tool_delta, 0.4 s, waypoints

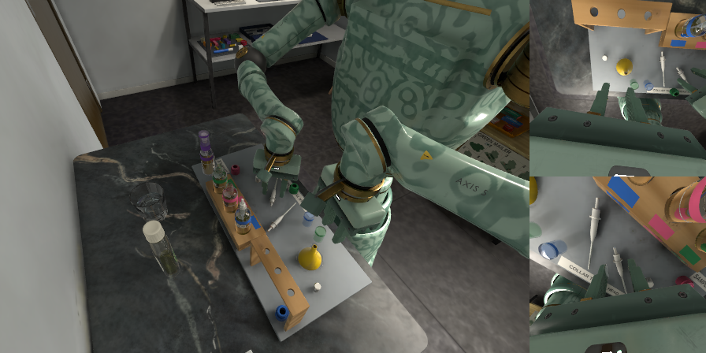R 56 552 452, 0 100 -4, -98 0 19, 36. L 153 420 259, 0 100 0, -33 0 94, 30. Base. Camera 607, 4 74 67, 100 -6 0

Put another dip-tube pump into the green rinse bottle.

R512500497499466500500 L500500500 B500500500
